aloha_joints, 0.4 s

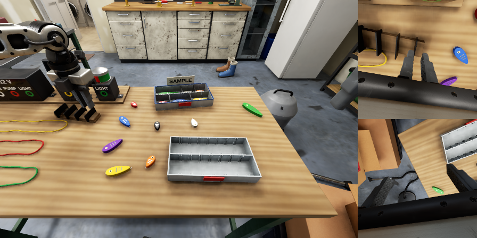R joints 131 67 -96 118 -60 110 -121, 321 -279 1088, 0 0 -100, 8 100 0, 110. L joints 112 59 -118 87 -78 81 20, 479 362 909, 0 0 -100, -9 -100 0, 15. Torso joints 349. Base. Head 6 45. Camera 121 9 1225, 71 8 -70, 11 -99 0
[1.946, 1.022, -2.055, 1.525, -1.368, 1.419, 0.349, 0.14, 2.280, 1.169, -1.672, 2.052, -1.054, 1.917, -2.103, 1.00, 0.349, 0.000, 0.000, 0.000, 0.107, 0.779]

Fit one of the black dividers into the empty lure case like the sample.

[1.914, 1.034, -2.103, 1.538, -1.385, 1.343, 0.354, 0.14, 2.278, 1.171, -1.673, 2.055, -1.056, 1.915, -2.103, 1.00, 0.350, 0.000, 0.000, 0.000, 0.105, 0.778]
